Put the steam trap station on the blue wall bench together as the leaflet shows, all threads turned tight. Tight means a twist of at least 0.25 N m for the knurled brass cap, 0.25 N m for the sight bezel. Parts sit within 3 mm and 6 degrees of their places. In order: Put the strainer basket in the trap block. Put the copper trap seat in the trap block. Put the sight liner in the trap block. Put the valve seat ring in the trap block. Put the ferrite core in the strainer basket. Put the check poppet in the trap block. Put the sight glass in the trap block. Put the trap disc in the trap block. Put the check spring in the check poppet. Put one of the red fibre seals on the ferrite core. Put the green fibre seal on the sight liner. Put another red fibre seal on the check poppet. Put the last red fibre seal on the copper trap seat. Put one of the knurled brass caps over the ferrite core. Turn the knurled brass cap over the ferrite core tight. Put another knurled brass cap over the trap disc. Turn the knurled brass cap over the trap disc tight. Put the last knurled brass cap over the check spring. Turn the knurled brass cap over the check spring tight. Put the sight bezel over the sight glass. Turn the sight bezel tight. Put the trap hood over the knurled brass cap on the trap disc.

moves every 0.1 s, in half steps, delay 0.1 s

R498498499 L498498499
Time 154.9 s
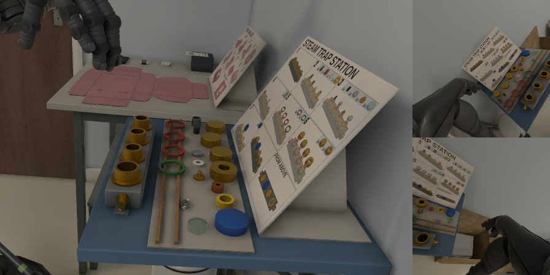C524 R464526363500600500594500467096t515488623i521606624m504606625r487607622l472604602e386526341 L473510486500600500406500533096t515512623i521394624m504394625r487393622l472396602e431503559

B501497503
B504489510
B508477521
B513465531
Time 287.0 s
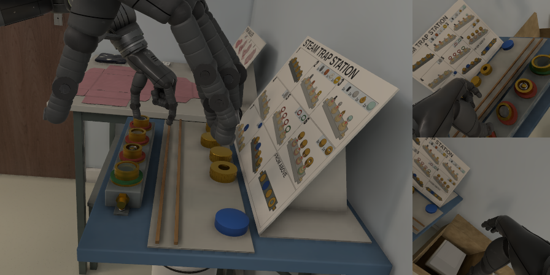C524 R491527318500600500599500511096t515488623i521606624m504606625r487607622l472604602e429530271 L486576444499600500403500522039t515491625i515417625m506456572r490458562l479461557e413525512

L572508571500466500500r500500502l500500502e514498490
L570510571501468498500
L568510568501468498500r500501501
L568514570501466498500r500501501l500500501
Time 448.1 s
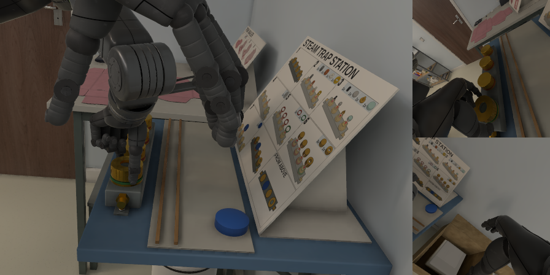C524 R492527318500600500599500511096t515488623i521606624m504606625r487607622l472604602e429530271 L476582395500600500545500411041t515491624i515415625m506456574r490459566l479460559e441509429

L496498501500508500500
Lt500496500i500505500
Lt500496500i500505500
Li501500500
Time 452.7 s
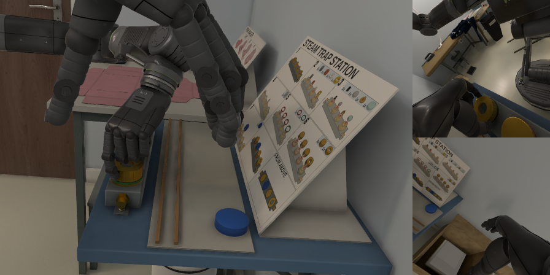C524 R492527318500600500599500511096t515488623i521606624m504606625r487607622l472604602e429530271 L476582395500600500549500587033t513487624i515422625m506455563r490457556l478458551e444547474

L495498503499488502500t501501500i500498500
L497498503500454500500t501501500i500498500
L497498503501414498500t502504500i500494500m500500502r500501501l500501501
L497498503501396498500t502504500m500501506r500500503l501503503e467474571
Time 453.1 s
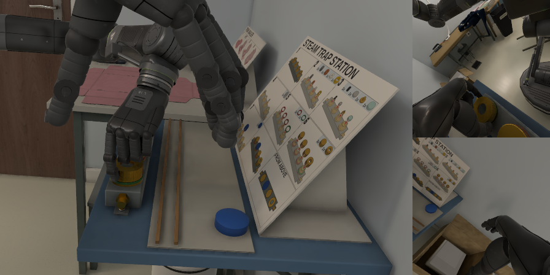C524 R492527317500600500599500511096t515488623i521606624m504606625r487607622l472604602e429530271 L476582395500600501521499598038t514490624i515419625m506455563r490457556l478458551e442546481

L496498501498396499500t501502500m500502507r500501504l500501504
L497496501498400499500m500501507l500501503
L498496499498406499500m500500505r500503504l501501505
L498496499498406499500m500499504r500502504l501501504e497474503
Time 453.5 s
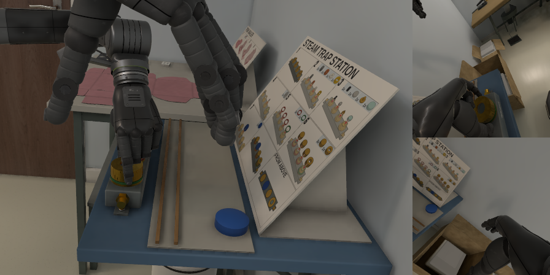C524 R491527318500600500599500511096t515488623i521606624m504606625r487607622l472604602e429530271 L476582395500600501454499589041t515492624i515416625m506457572r490459561l478461556e437539489

L497498501500404500500r500501505l501500504
L497498501500402500500t500499500m500500501r500500502
L500496500501398498500r500500502
L500498500501388498500
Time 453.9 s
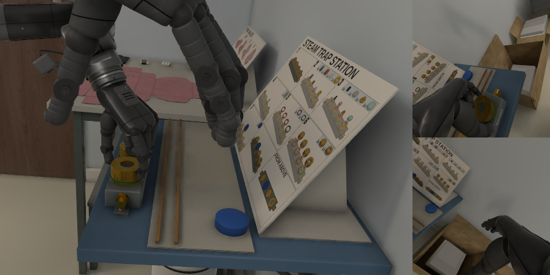C524 R491527318500600500599500511096t515488623i521606624m504606625r487607622l472604602e429530271 L476582395499600500409499541040t515492624i515416625m506456574r490460565l479461559e440535484

L499498502501384498500e538482407
L497498501502382501500e535474398
L497498501502382501500e524442386
L497498501502380501500e510414384
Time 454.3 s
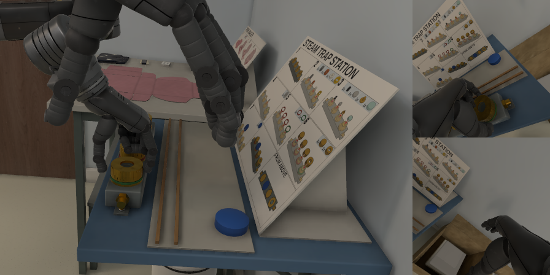C524 R492527318500600500599500511096t515488623i521606624m504606625r487607622l472604602e429530271 L476582395499600499407499463040t515491624i515416625m506457574r490460566l479461560e446529465

L497496503502382501500e494404382
L497496503502380501500
L497494501502382501500
L497500503502382501500e509534434
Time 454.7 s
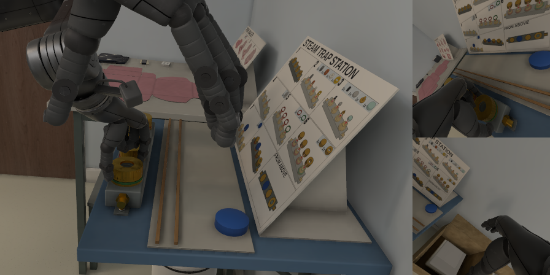C524 R491527317500600500599500511096t515488623i521606624m504606625r487607622l472604602e429530271 L476582395500600500464500407040t515491624i515416625m506457574r490460566l479461560e446519446

L499498504500402500500e503512446
L497498501500430500500e496494461
L497496501500448500500e497490472
L496498501500456500500e488472467
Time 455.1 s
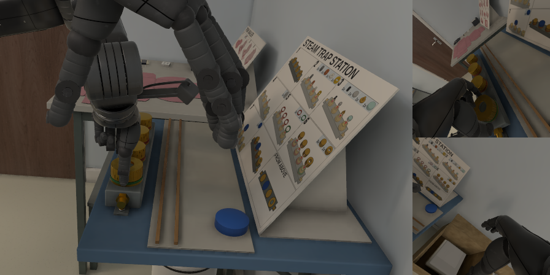C524 R492526318500600500599500511096t515488623i521606624m504606625r487607622l472604602e429530271 L476582395500600500519500402040t515491624i515416625m506457574r490460566l479461560e446520437

L495500503500456500500e472440449
L499496502500466500500e469438448
hold
hold
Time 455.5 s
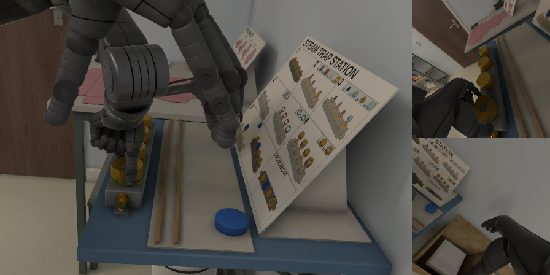C524 R491527317500600500599500511096t515488623i521606624m504606625r487607622l472604602e429530271 L476582395500600501541501409040t515491624i515416625m506457574r490460566l479461560e441510429

L497498503500500500500
hold
hold
L497498501500504500500t500497500i500504500
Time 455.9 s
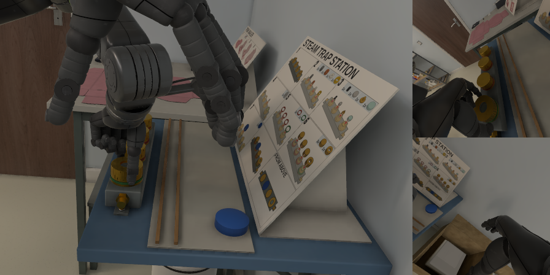C524 R492527318500600500599500511096t515488623i521606624m504606625r487607622l472604602e429530271 L476582395500600501541501409040t515491624i515416625m506457574r490460566l479461560e441510430

L497498501500508500500t500495500i500505500e503506505
Li500505500
Lt500496500i500505500
Lt500496500i500500501
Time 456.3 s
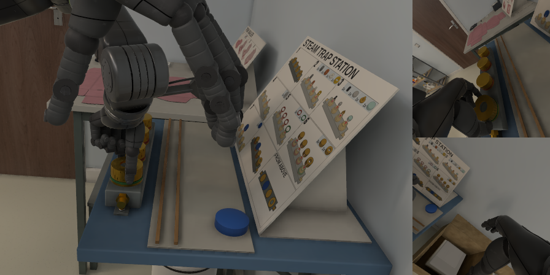C524 R491527318500600500599500511096t515488623i521606624m504606625r487607622l472604602e429530271 L476582395500600501538501407033t515486624i515420625m506457574r490460566l479461560e442511430

Li500499500
Lt501497500i501505499
L497498501500506500500t501488499i501515498m500500498r500499498l500500498
L497498503500540500500t502479496i502523496m500500497r500500497e507510523
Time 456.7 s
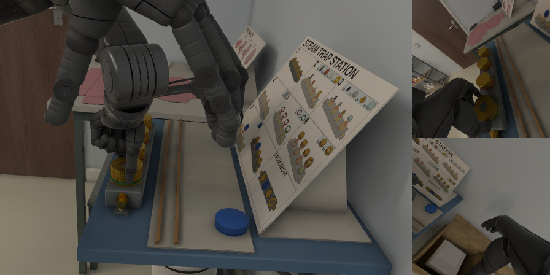C524 R491527318500600500599500511096t515488623i521606624m504606625r487607622l472604602e429530271 L476582395500600501536501407030t515484624i515421625m506457574r490460566l479461559e442511430

L497498503498578499500t502476495i503525495m500500497r500500497l501500497e519528550
L497500501497600501500t501475494i503526494m500500497r500500497e525546573
L499498502500604500500m500500497r500500497l501499497e523550571
L500498500501604498500m500500497r500500497
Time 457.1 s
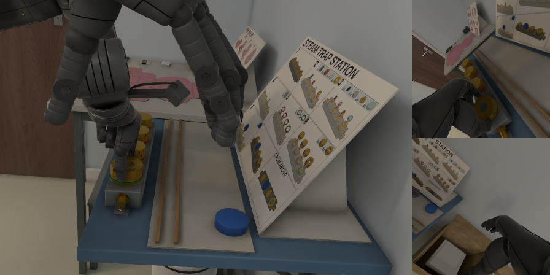C524 R491527318500600500599500511096t515488623i521606624m504606625r487607622l472604602e429530271 L476582395499600500477500403029t516483624i514422625m506456569r490460562l479461556e446518443

L498498499499604497500m500500497r500500497l500500498e491476560
L498498499498604499500m500500497r500499497l500500498
L498498499499604502500
L498498499499604502500m500500497r500499498l500499498
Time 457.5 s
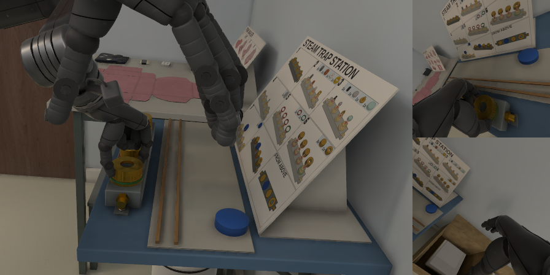C524 R491527318500600500599500511096t515488623i521606624m504606625r487607622l472604602e429530271 L476582396500600501418500442028t515482624i513422625m506456566r490459558l479460553e444514457

L496498499498604499500
L496498499498604499500
L496498499497606501500m500499499r500499499l500499499
L495498496499606502500e472526586
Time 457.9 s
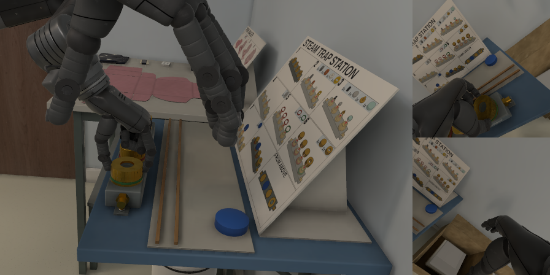C524 R492527318500600500599500511096t515488623i521606624m504606625r487607622l472604602e429530271 L476582396500600501401500511029t514482624i513422625m506456563r490459557l478459551e440518475

L495498496497602501500
L495498496497584501500i505527494r499499499
L494498498497568501500
L494498498497558501500e491514520
